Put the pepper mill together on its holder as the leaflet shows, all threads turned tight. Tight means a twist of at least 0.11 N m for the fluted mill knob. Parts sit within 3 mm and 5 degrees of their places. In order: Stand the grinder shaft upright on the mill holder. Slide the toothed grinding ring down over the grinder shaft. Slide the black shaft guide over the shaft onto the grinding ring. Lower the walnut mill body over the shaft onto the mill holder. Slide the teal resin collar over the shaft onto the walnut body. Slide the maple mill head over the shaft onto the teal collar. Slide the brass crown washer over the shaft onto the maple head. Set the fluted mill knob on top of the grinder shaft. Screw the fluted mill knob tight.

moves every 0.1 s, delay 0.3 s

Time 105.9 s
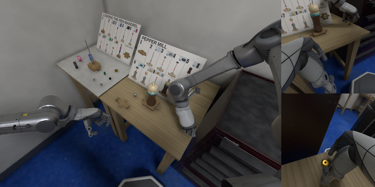C550 R563651321525597501507500400020t516525622i517576623m507547580r489544571e600542333 L456639314532588464425500434027t515479622i517419623m507453580r489457571e352563270

hold
Rt500502500i500499500
Rt501505500i500495500
hold
Rt501505500i501495500
Rt501505500i501495500
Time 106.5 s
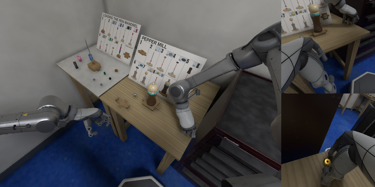C550 R563653321525597502507500400019t516526622i517576623m507547580r489544571e600543333 L456639314532588464425500434027t515479622i517419623m507453580r489457571e353563270

Rt501505500i501495500
Rt501505500i500495500
Rt501505500i500495500
Rt501505500i500495500
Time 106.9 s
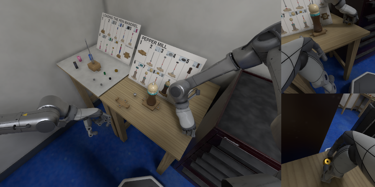C550 R563653321525597502507500400009t517533622i518569624m507547580r489544571e600543333 L456639314532588464425500434027t515479622i517419623m507453580r489457571e353563270

Rt500501499i500499499
Rt500504498i501495497m500500499r500500499
Rt501508497i502492496m500500496r500500497
Rt501509497i502491496
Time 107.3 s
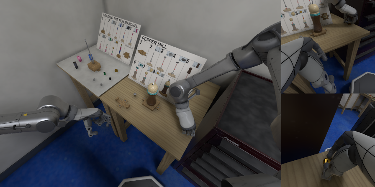C550 R563653321525597502507500400004t517536623i518566624m507547580r489544571e600543333 L456639314532588464425500434027t515479622i517419623m507453580r489457571e353563270

Rt501506498i501494498m500500496r500500497
Rt500504499i500496499m500500497r500500497
Rm500500497r500500497
Ri500496498m500500497r500500497
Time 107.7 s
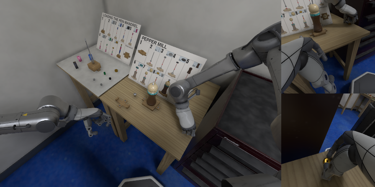C550 R563653321525597502507500400004t517536622i519566624m507547576r489544568e600543333 L456639314532588464425500434027t515479622i517419623m507453580r489457571e353563270

Rm500501498r500501498
hold
R500500499
hold
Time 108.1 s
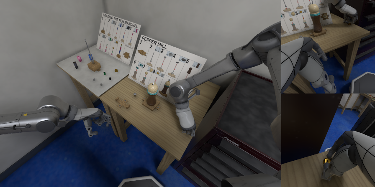C550 R563653321525597502507500400005t517536622i518566624m507547572r489544565e600543333 L456639314532588464425500434027t515479622i517419623m507453580r489457571e353563270

R500500499
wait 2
R500496499
R500491499
R500486500
R499482501
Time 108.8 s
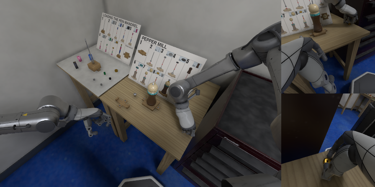C550 R563652321525597502507500400005t517535622i518566624m507548572r489545564e600543333 L456639314532588464425500434027t515479622i517419623m507453580r489457571e352563270

R495472503500501500500
R490463507
R482461515500502500500t501505498r500501499
R475466522500504500500t501506498i501495498m500500499r500501498e484483505
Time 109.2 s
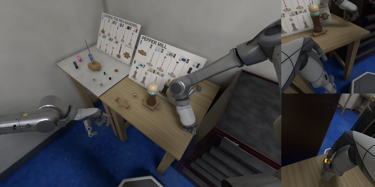C550 R562644322525597502506500400005t517535622i518566624m507548572r489545564e601537332 L456639314532588464425500434027t515479622i517419623m507453580r489457571e352563270

R469472527499505500500t501507498i501494498m500501498e477489509
R465477531499506500500i501493497m500501497r500501498
R465479533500509500500t501508497r500501498
R465479532500511500500t501509497i502491496m500500498
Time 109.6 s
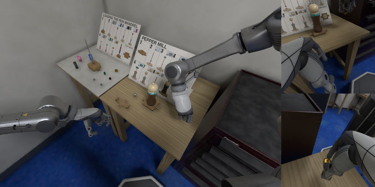C550 R551629331524597500501500400005t517536622i518566624m507548571r489546563e596529333 L456639314532588464425500434027t515479622i517419623m507453580r489457571e353563270

R467475530500509500500t501509497
R469471528500507500500t501509497
R470469527501506500500t501509497
R470468526501504500500
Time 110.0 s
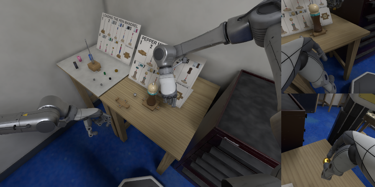C550 R536619345524597495487499401005t517536622i519566624m507548568r489547561e586528337 L456639314532588464425500434027t515479622i517419623m507453580r489457571e353563269

R472471524501503500500
R475478521501502500500
R481490517501502500500
R487501512
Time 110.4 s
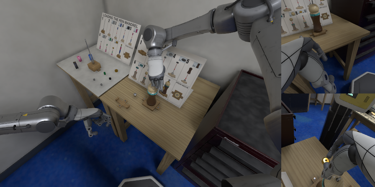C550 R523605357524597494480499402004t517537622i519566624m507548568r489547561e574525339 L456639314532588464425500434027t515479622i517419623m507453580r489457571e353563269

R494504505501501500500
R499501501t501507497i501492497
Rt501507498i501493498
Rt500504499i500496499
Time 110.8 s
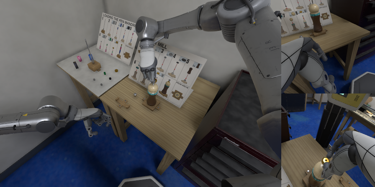C550 R517604363524597494478499402004t517537622i519566624m507548568r489547561e567527340 L456639314532588464425500434027t515479622i517419623m507453580r489457571e353563269

Ri500496498m500500502r500499501
Rr500499502
Rm500499502
R502499499
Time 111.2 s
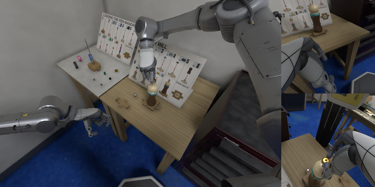C550 R517604363524597494478500402004t517537622i518566624m507548568r489546561e567527341 L456639314532588464425500434027t515479622i517419623m507453580r489457571e353563269

hold
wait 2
R499502499498500496500
R498504500496500493500
R498504500497500495500i501495498m500500501r500500501
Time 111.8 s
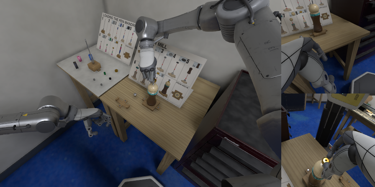C550 R517604363524597494478500402003t517537622i518566624m507547570r489546563e567527341 L456639314532588464425500434027t515479622i517419623m507453580r489457571e353563269

R500504499i501496498
R502505498
R502505498
R501506499
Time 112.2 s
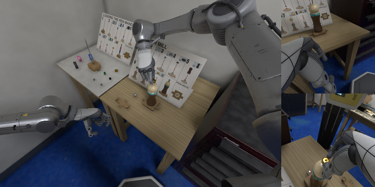C550 R516605363531595490478497403003t517537622i518566624m507547571r489546563e562530341 L456639314532588464425500434027t515479622i517419623m507453580r489457571e353563269

R501507499
R501507499
R501506499
R502503498e494502501
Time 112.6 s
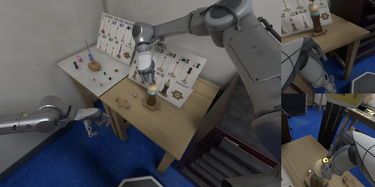C550 R516608363531595490478497403003t517537622i519566624m507547571r489546563e561532342 L456639314532588464425500434027t515479622i517419623m507453580r489457571e353563269

hold
hold
R501500499
Rt500503499i500497499
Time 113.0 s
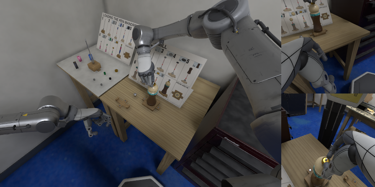C550 R516610363531595490478497403003t517537622i519566624m507547571r489546563e561532342 L456639314532588464425500434027t515479622i517419623m507453580r489457571e353563269

Rt500501500i500499500
Rt500499500i500501500
hold
Rt500498500i500502500
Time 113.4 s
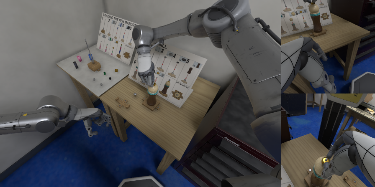C550 R516610363531595490478497403004t517536622i519566624m507547571r489546563e561532342 L456639314532588464425500434027t515479622i517419623m507453580r489457571e353563269

Rt500497500i500502500m500500501r500500501
Rt499494500i499505500m500499505r500499504
Rt499491500i499508500m500500506r500499505
Rt499492500m500500506r500499505
Rm500500504r500499504
Rm500500503
hold
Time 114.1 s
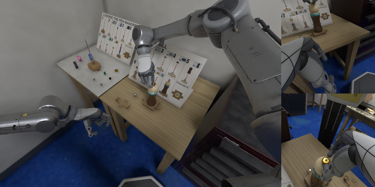C550 R516610363531595490478497403015t516529622i518573624m507547576r489545568e561532342 L456639314532588464425500434027t515479622i517419623m507453580r489457571e353563269

R501497499r500500501
R498488500
R494478501
R493475501
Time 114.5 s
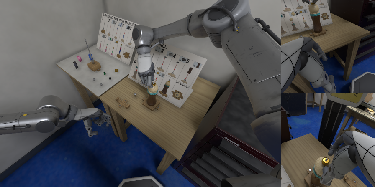C550 R516610363531595490478497403019t516526622i517575624m507547580r489544571e561532342 L456639314532588464425500434027t515479622i517419623m507453580r489457571e353563269

R494478500
R497487500
hold
R501499499
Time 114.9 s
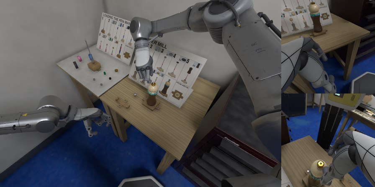C550 R513601364531595490478497403019t516526622i517575624m507547580r489544571e559528341 L456639314532588464425500434027t515479622i517419623m507453580r489457571e353563269

hold
hold
hold
Rt500499501i500502502m500500501
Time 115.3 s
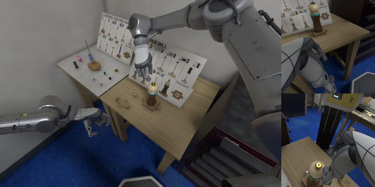C550 R513600364531595490478497403019t516526622i517575624m507547580r489544571e559527341 L456639314532588464425500434027t515479622i517419623m507453580r489457571e353563269

Rt498494506i500510507m499501512
Rt496482512i502523512m498514536
Rt494470510i507531509m499546551
Rt495473504i507522504m501560541
Rt497483499i506509500m502546518
Rt499492498i503505499m502526503
